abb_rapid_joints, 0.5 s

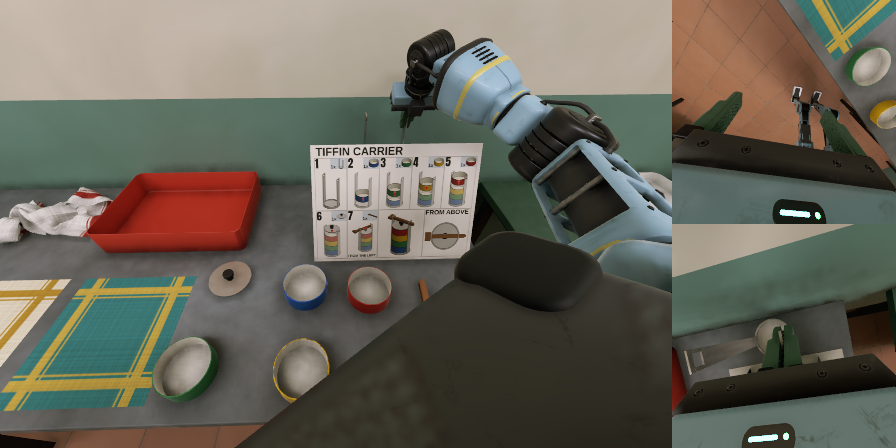R joints 102 58 -64 58 -119 80 31, 626 -617 258, 38 -27 -88, -56 -83 2, 3. L joints -2 123 23 127 -66 70 -134, 371 334 259, 0 0 -100, 0 -100 0, 110. Torso joints 455. Base. Head -35 45. Camera 151 -47 573, 58 -41 -71, -57 -82 0
T_ROB_R: MoveAbsJ [102.3,57.8,-63.8,58.2,-119.3,80.2,30.9], vmax, fine, tool0;
T_ROB_R: g_MoveTo 2.9;
T_ROB_L: MoveAbsJ [-1.7,123.2,23.1,126.6,-66.3,70.2,-134.3], vmax, fine, tool0;
T_ROB_L: g_MoveTo 110.0;
Set_torso [454.9];
Set_base [0.0,0.0,0.0];
Set_head [-35.1,45.1];

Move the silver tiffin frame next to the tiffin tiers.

T_ROB_R: MoveAbsJ [112.5,55.5,-62.5,55.4,-120.9,89.4,27.4], vmax, fine, tool0;
T_ROB_R: g_MoveTo 0.2;
T_ROB_L: MoveAbsJ [-1.7,123.1,23.1,126.7,-66.3,70.2,-134.3], vmax, fine, tool0;
